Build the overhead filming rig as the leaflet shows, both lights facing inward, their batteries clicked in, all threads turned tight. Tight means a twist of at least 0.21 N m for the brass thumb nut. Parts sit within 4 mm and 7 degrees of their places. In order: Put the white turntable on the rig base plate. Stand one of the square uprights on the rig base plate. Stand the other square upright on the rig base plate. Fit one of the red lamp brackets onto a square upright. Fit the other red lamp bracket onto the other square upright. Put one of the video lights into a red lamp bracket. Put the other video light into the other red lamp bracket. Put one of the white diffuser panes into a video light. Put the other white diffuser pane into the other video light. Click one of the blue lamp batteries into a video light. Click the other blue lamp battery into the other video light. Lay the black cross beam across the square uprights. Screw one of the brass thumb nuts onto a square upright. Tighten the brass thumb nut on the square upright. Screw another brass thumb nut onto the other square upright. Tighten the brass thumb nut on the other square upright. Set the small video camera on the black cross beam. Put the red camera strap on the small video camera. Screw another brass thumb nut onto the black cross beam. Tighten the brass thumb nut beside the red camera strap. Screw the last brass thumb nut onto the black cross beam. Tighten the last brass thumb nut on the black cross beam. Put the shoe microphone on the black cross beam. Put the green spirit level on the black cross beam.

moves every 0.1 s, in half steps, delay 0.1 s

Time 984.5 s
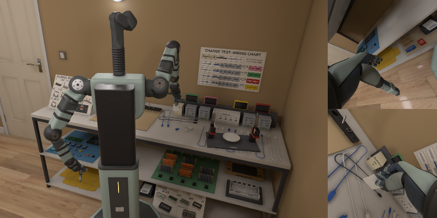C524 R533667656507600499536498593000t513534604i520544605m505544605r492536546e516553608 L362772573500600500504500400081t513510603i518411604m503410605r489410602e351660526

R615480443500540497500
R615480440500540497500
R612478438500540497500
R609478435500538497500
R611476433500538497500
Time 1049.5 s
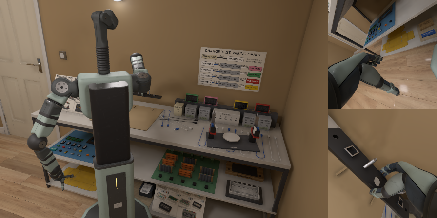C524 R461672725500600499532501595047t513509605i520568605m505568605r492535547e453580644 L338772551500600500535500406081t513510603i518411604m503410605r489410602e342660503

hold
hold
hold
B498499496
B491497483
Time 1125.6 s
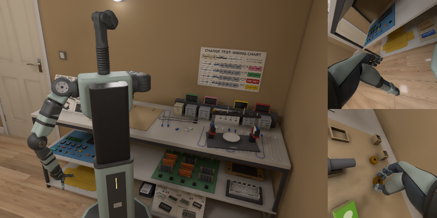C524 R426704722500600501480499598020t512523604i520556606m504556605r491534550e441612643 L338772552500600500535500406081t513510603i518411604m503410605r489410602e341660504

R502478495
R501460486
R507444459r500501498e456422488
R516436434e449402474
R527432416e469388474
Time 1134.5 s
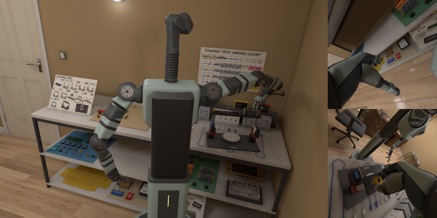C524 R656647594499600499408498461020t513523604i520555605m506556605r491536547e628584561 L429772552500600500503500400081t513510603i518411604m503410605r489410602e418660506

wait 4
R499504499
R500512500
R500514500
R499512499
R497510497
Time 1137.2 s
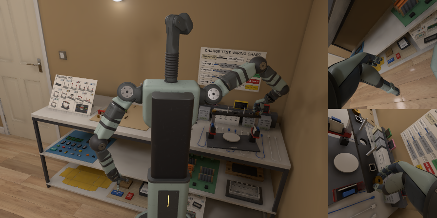C524 R656652594500600500465500594020t513523604i520555605m506556605r491536547e622564553 L429772552500600500503500400081t513510603i518411604m503410605r489410602e418660505

R499498499500616500500
R499498499500614500500
R499498499500614500500
R499500499500612500500
R497500500500610500500
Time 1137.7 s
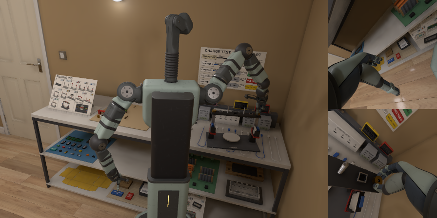C524 R656651594500600500565500576020t513523604i520555605m506556605r491536547e604549564 L429772552500600500503500400081t513510603i518411604m503410605r489410602e418660506

R497500500500608500500
R500500500500610500500
R500500500500612500500
R500500500500614500500
R501500499501616501500
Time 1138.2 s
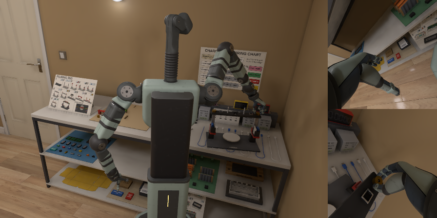C524 R656651594501600500599499486020t513523604i520555605m506556605r491536547e585550582 L429772552500600500503500400081t513510603i518411604m503410605r489410602e418660506

R501500499501616501500
R501500499500616503500
R501500499500616503500
R501500499501616501500
R501500499501614501500
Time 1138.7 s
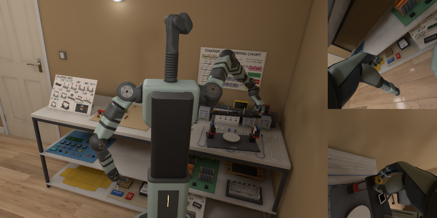C524 R656651594501600500537500407020t513523604i520555605m506556605r491536547e591562589 L429772552500600500503500400081t513510603i518411604m503410605r489410602e418660505

R499500499500614503500
R499500499500614503500
R500498497501616501500
R503498497501612501500e567554459
R501498496501578501500
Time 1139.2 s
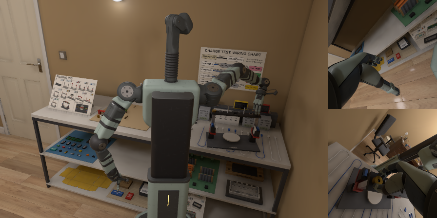C524 R656651595501600499437500422020t513523604i520555605m506556605r491536547e608580586 L429772552500600500503500400081t513510603i518411604m503410605r489410602e418660505

R500498497501532501500
R499498499
hold
Rt503518494i498490497m499493498
R500498497501494499500t501508498i499496499m500497499
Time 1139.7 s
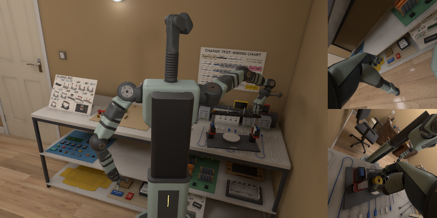C524 R656651595500600499421500439020t513523604i520555605m506556605r491536547e614584582 L429772552500600500503500400081t513510603i518411604m503410605r489410602e418660506

R500498497501484499500t500499500i500501500m501500500
R499496499500448500500m500501500
R499492499500410500500m500501500
R497490500500388500500t500499500i500501500
R497488497500382500500t500498500i500502500m500502500
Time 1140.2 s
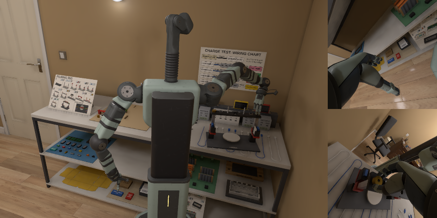C524 R656651595500600500457500410024t513521605i521557606m506558605r491536547e608579585 L429772552500600500503500400081t513510603i518411604m503410605r489410602e418660505

R497490497500380497500t500496500i500504500m500504500
R497492497500382497500m500503500r500500501
R499496499499382499500t499499500i500501500m500501500r500499504
R499498499500382500500r500499504
R500498497501382499500r500499505
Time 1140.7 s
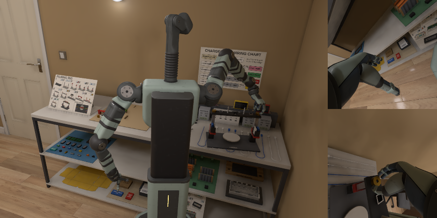C524 R656650595500600499560499420031t513517605i521561606m506561605r491535549e589561589 L429772552500600500503500400081t513510603i518411604m503410605r489410602e418660505

R500498497501384499500i499500500r500499504
R501498499501382499500r500499504
R500498500501382499500e521468457
R501500499501386499500
R501500499500390497500
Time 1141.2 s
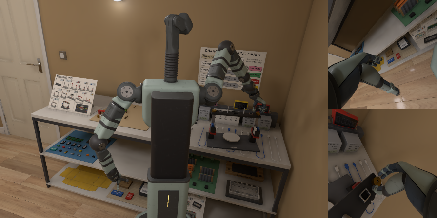C524 R655649595500600500599500515030t512518605i520561606m506561605r491534555e585548580 L429772552500600500503500400081t513510603i518411604m503410605r489410602e418660505

R503500497501390499500
R503498497500390500500
R503498497500386500500
R501500499501382499500e579548464
R500500500501380499500
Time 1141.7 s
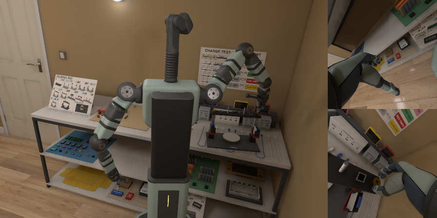C524 R656649595500600500540500592030t512518605i520561606m506561605r491534555e605548562 L429772552500600500503500400081t513510603i518411604m503410605r489410602e418660505

R499500499499380499500
R500500497499380499500
R498500496500382500500
R497502497499388501500
R498504496499400499500e553606462
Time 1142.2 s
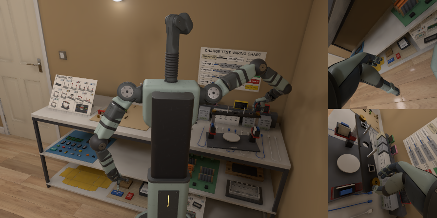C524 R655650595499600500429499571030t512518605i520561606m506561605r491534555e627573553 L429772552500600500503500400081t513510603i518411604m503410605r489410602e418660506

R504504496498408496500e533580473
R501500496500404497500e513552501
R496498496499396499500
R494502497499390499500
R496504502499386499500e476510570
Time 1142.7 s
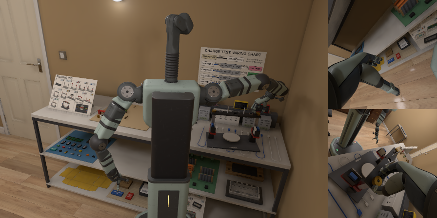C524 R656651594501600500400501497030t512518605i520561606m506561605r491534555e631586553 L429772552500600500503500400081t513510603i518411604m503410605r489410602e418660505

R496504502499418501500
R497500500499462501500
hold
hold
R497498497501502499500t500501500i500498500m500499500e499488499
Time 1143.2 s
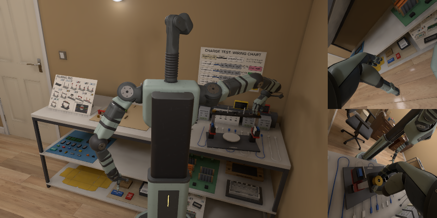C524 R656652595500600500413500451030t512518605i520561606m506561605r491534555e627588563 L429772552500600500503500400081t513510603i518411604m503410605r489410602e418660505

R496498499501504499500t500505500i500495500m500495500e499486499
R497496500501508499500t500505500i500494500m500495500e499488499
R499498499500512500500t500505500i500495500m500495500e501492493
R500498497500526500500t500504499i500497499m500498499
R498498496500544500500t501512497i499494498m499495498r500500498
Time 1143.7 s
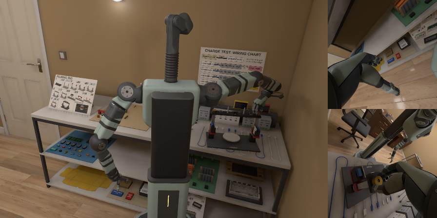C524 R656652595500600500410500457023t512521605i520556606m506557606r491534555e627586563 L429772552500600500503500400081t513510603i518411604m503410605r489410602e418660505

R498498496503574500500t503520494i499490497m499491496
R497498497503600500500t504521493i499490497r500500497
R497496497501612501500t504521493i498488496m500489496
R496496499500614503500r500500498
R497498500501614501500r500500498e479428475
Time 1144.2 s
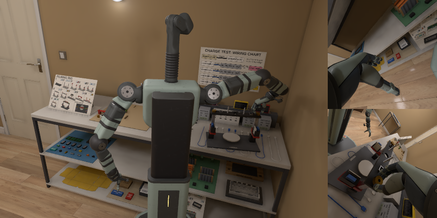C524 R656652595501600500406501535020t511523604i520556605m505556605r491534552e630580550 L430772552500600500503500400081t513510603i518411604m503410605r489410602e418660505

R499498499501616501500t504521493r500500498e462424514
R499498499501616501500e449426551
R497496500501616501500r500501498e438432565
R499496501501616501500e433438561
R499498501501614501500
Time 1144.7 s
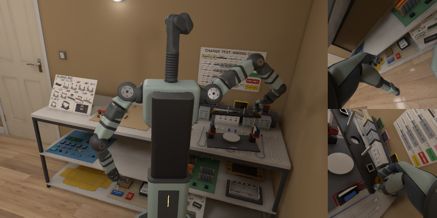C524 R656652594500600500485500599020t512523604i520555605m505556605r491534549e619560556 L430772552500600500503500400081t513510603i518411604m503410605r489410602e418660506

R499498499500614500500t505521493r500501498
R499498499500614500500
R499498499500610500500
R497498500500606500500
R497498500500606500500
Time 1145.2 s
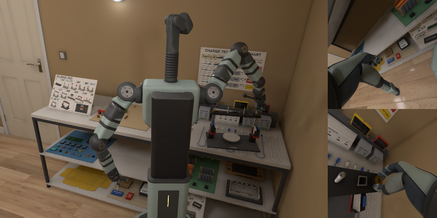C524 R656652594500600500577500564020t513523604i520555605m505555605r491536547e600548569 L429772552500600500503500400081t513510603i518411604m503410605r489410602e418660506

R499498501500608500500
R500500500500612500500
R500500500500616500500
R500498500500616500500
R500498500501616501500
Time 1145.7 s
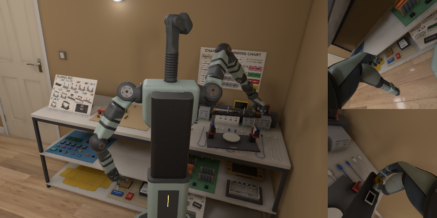C524 R656652594500600500595500468020t513523604i520555605m505555605r491536547e583553585 L429772552500600500503500400081t513510603i518411604m503410605r489410602e418660506

R501500499501616501500
R500500497501616501500
R500500497501616501500
R499500499500616503500
R499500499500616503500t502522493r500501500
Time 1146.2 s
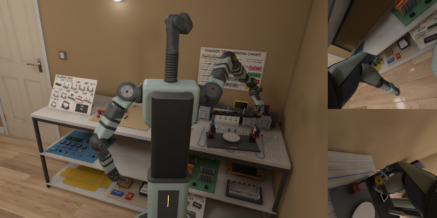C524 R656652595501600500519500402020t513523604i520555605m505555605r491536547e593564589 L429772552500600500503500400081t513510603i518411604m503410605r489410602e418660505

R500498497501616501500
R500498497503616503500
R500498497503614503500e570556459
R498498496501582501500
R498498496501536501500
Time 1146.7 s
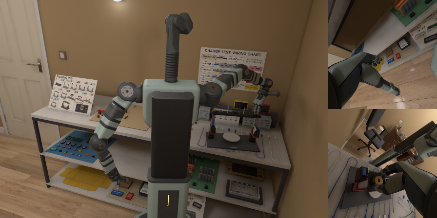C524 R656652595501600500425501433020t512523604i520555605m505555605r491536547e611581583 L429772552500600500503500400081t513510603i518411604m503410605r489410602e418660505

hold
hold
Rt504521493i498489497m500491497
hold
Rt504518494i499491497m500492497
R500498497500494500500t501508498i500496499m500497499
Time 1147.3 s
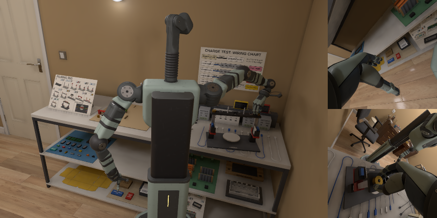C524 R656652595501600500420501440020t512523604i520555605m506556605r491536547e614583581 L429772552500600500503500400081t513510603i518411604m503410605r489410602e418660506

R499498499500484500500t500499500i500500499m499500500
R497496497500448500500i500501500
R497492497499410499500t500499500m500501500
R497488500500388497500i500501500
R497488500500382497500t499499500i500502500m501503500
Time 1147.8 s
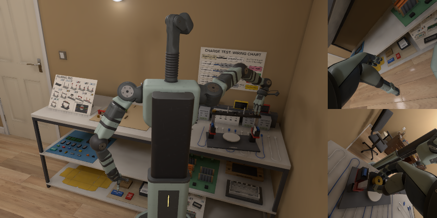C524 R656652594500600500447500415024t513520605i520557605m505557606r491536547e608578585 L430772552500600500503500400081t513510603i518411604m503410605r489410602e418660506

R497490497500382497500t499497500i499504500m500504500
R498492496499382499500i499503500e421434509
R500496497499382499500t500498500i500501500m500501500r500499503e425442502
R500498497500384497500r500499504
R499498499501382499500t501500500r500499504
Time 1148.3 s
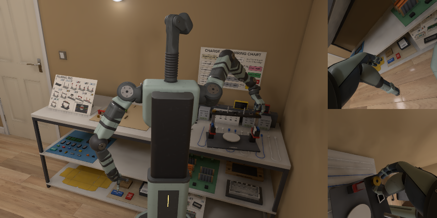C524 R656650594500600500551500414031t512518605i520561605m505561606r491536548e588561589 L429772552500600500503500400081t513510603i518411604m503410605r489410602e418660505

R500498500501382499500r500499504
R501498499500382497500r500499504e493464472
R501498499500384497500
R501498499501386499500r500499502
R503498497501390499500
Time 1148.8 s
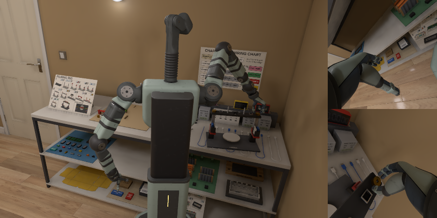C524 R655650595500600500600500504030t513518605i520560605m505561606r491534554e584550582 L429772552500600500503500400081t513510603i518411604m503410605r489410602e418660505

R503498497501390499500
R503500497499388499500
R503500500500386497500
R501498499501384499500
R499498499500380500500
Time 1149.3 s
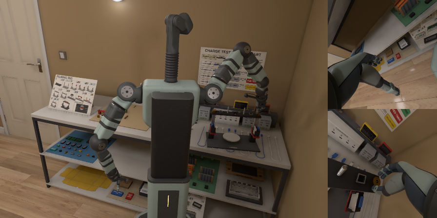C524 R656650595501600500549500587030t513518605i520560605m505561606r491534555e604548563 L429772552500600500503500400081t513510603i518411604m503410605r489410602e418660505

R500500497499380499500
R500500497499380499500
R499500499500382500500
R497502497500388500500
R500504494499400499500
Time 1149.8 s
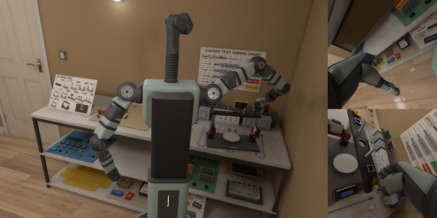C524 R656649595500600501445500584030t513518605i520560605m505561606r491534555e623567554 L429772552500600500503500400081t513510603i518411604m503410605r489410602e418660505

R503504494498408496500e534584477
R503502494498406496500e511548502
R497498497499396499500
R496500499499390499500
R497504500499386499500e478510569
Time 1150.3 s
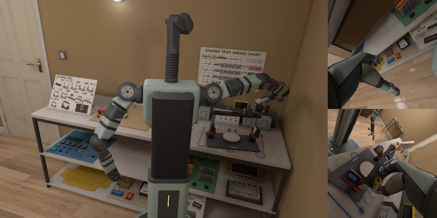C524 R656651594501600500400501497030t513518605i520560605m505561606r491533555e630587556 L429772552500600500503500400081t513510603i518411604m503410605r489410602e418660506

R496502502500416500500
R494500500500462500500
R497498497
hold
Rt500501500i500499500m500498500
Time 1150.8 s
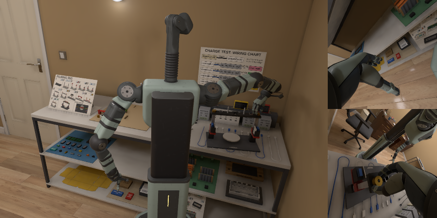C524 R656652594501600500413501451030t513518605i520560605m505561606r491533555e627588563 L429772552500600500503500400081t513510603i518411604m503410605r489410602e418660506

R499498499500502500500t500505500i500496500m500495500
Rt500506500i500495500m500494500
R497498497500506500500t500505500i500495500m500497500
R497498497500510500500t500505498i499498499m500497498
R497498497500522500500t501513496i499496498m500493497r500501498
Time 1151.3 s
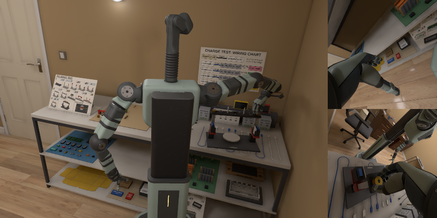C524 R656652595500600500412500453023t513521605i520556606m505557606r491533555e627588563 L429772552500600500503500400081t513510603i518411604m503410605r489410602e418660506

R499498499500538500500t502521493i499492497m499490495r500500497
R500496497500564500500m499489496e512488463
R498496496501594501500i499491498m499488496r500500498
R497496497501610501500r500500498
R496498499501614501500r500500498
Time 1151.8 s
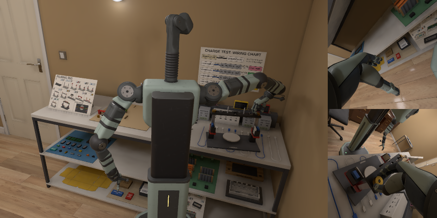C524 R656652594501600500400501499020t512523604i520555605m505557605r491534552e630585554 L429772552500600500503500400081t513510603i518411604m503410605r489410602e418660506

R497498500500616500500r500500498
R499498499500616500500e466414510
R499498499501616501500r500501498e451422545
R499496501501614501500
R500496503501616501500e437428540
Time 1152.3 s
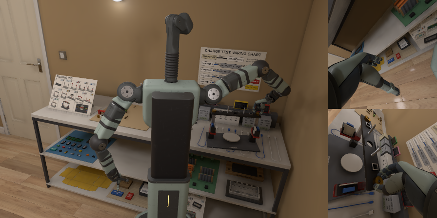C524 R656652594500600499449500586020t512523604i520555605m505557606r491534549e624566553 L429772552500600500503500400081t513510603i518411604m503410605r489410602e418660506

R500498500500616500500t503520493r500501498
R500498497500616500500
R499498499500614500500
R499498499500612500500
R500498500500610500500
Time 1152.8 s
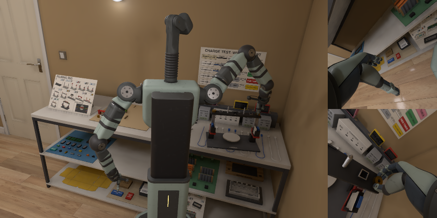C524 R656652594499600500551500586020t513523604i520555605m504556606r491536547e606550563 L429772552500600500503500400081t513510603i518411604m503410605r489410602e418660505

R500498500500610500500
R499498499500610500500
R499500499500612500500
R501500499499614501500
R501500499499616501500
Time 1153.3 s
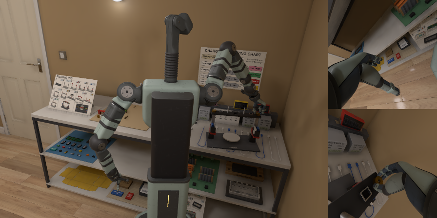C524 R656652595500600500600500504020t513523604i520555605m504557606r491536547e586550581 L429772552500600500503500400081t513510603i518411604m503410605r489410602e418660505

R500500497500616500500
R500500497500616500500
R500498497501616501500t501519493r500501500
R500498497501616501500
R500500497500616503500
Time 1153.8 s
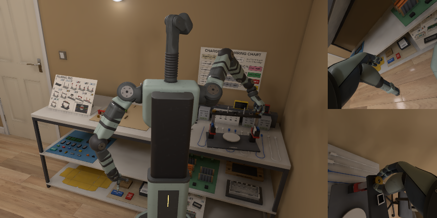C524 R656652595501600500552500415020t513523604i520555605m504557606r491536547e590561589 L429772552500600500503500400081t513510603i518411604m503410605r489410602e418660505

R500500497500616503500
R497498497501614501500
R497498497501614501500
R497498497500614503500e568562464
R498498496500590503500
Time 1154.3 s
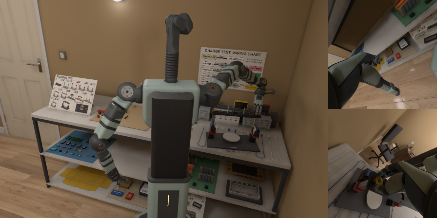C524 R656652595501600500451501413020t512523604i520555605m504557606r491537547e607579586 L429772552500600500503500400081t513510603i518411604m503410605r489410602e418660505

R498498496501544501500
R497498500500512500500
Rt504519494m501488495
hold
hold
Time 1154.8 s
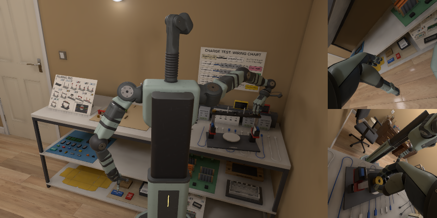C524 R656652595500600499420500440020t512523604i520555605m505557606r491537547e614585582 L429772552500600500503500400081t513510603i518411604m503410605r489410602e418660506

R498498496501492499500t501510498i499496499m499494498
R500498497501478499500t499500500i500500501m499500500
R499494499501440499500t499500500i500501500m499501500
R499492499500402500500t499500500
R496488499500384500500t499500500i500501500m500501500
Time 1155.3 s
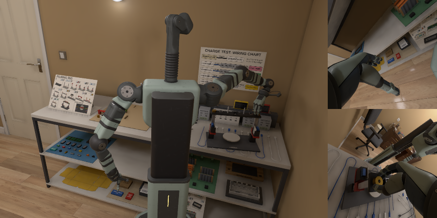C524 R656652595500600500434500425023t512521604i520556606m505558606r491537547e611582584 L430772552500600500503500400081t513510603i518411604m503410605r489410602e418660505

R496488499500382497500t499499500i500501500m500501500
R497490497500382497500t500497500i500503500m500503500
R498494496500382497500e427430503
R500496497500382500500r500499504
R499498499501384499500i500501500m500500499r500497505
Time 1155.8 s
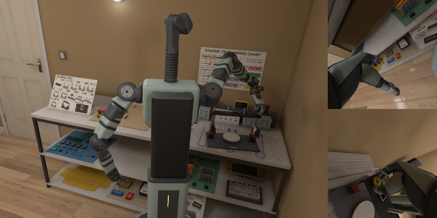C524 R656650595500600500545500411029t512519604i520559605m505561606r491536547e589560588 L429772552500600500503500400081t513510603i518411604m503410605r489410602e418660505

R500498500501382499500t501500500r500498506
R500498497501382499500r500499504
R500498497501382499500r500500503
R501498499501382499500r500500502e525468455
R501498499501386499500
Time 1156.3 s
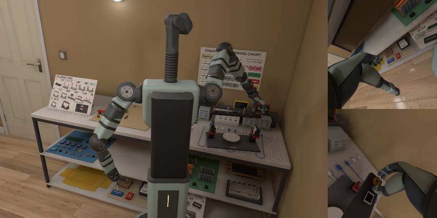C524 R656650595499600500599501487030t513518604i520560605m505561605r491534554e585550582 L429772552500600500503500400081t513510603i518411604m503410605r489410602e418660505

R501498499501392499500r500500501
R503500497501392499500
R504500498501388499500
R504500498501384499500
R501498499501382499500e578550468
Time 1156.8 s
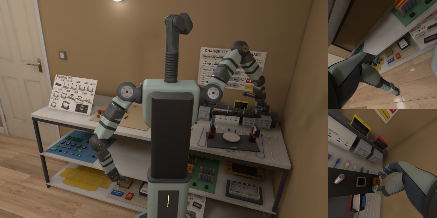C524 R656650595500600500563501577030t513518604i520560605m505561605r491534555e602547565 L429772552500600500503500400081t513510603i518411604m503410605r489410602e418660505

R500500497501380499500
R500500497499380499500
R500500497499380499500
R497500497500382500500
R496502496500390500500
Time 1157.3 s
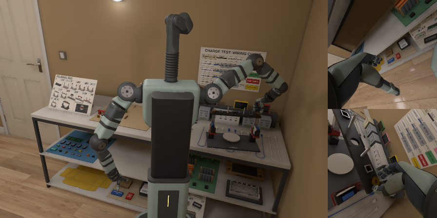C524 R656650595500600500461500592030t513518604i520560605m505561605r491534555e621563556 L429772552500600500503500400081t513510603i518411604m503410605r489410602e418660506

R501504496499402499500e546602461
R505504494498408496500e529576475
R500500494500404497500e509548508
R496500496499396499500i499500500
R496502499499388499500
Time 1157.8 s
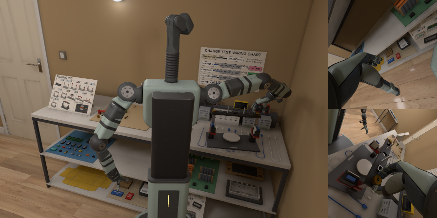C524 R657651594501600500403501523030t513518604i521561605m505561605r491534555e631585551 L430772552500600500503500400081t513510603i518411604m503410605r489410602e418660505

R497504500500388500500e475508572
R496502502499424501500
hold
hold
R500498494501500499500
